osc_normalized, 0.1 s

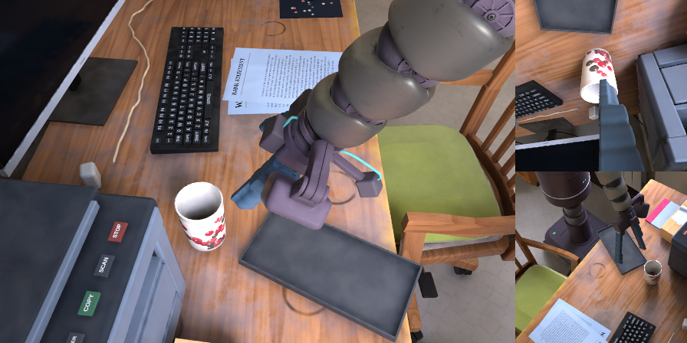R 687 -140 167, 51 -8 -86, 10 99 -3, 116. Camera 593 224 688, 12 -62 -78, -99 -16 -3

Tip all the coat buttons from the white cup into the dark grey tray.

[0.037, 0.062, -0.082, -0.006, -0.105, -0.028, -1.00]
